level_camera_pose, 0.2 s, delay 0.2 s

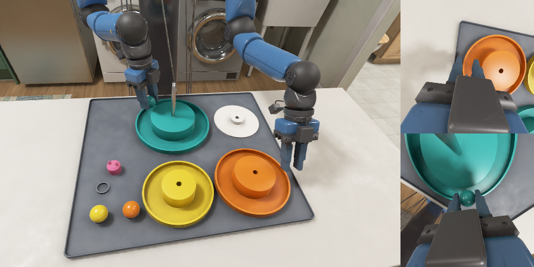R -110 505 586, 15 99 -8, -50 0 -87, 36. L 288 496 366, 9 87 -49, -98 0 -18, 26. Base. Camera 567, 7 73 67, 100 -10 0
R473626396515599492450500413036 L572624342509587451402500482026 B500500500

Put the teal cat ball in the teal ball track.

R473630396515599492450500413000 L573627342
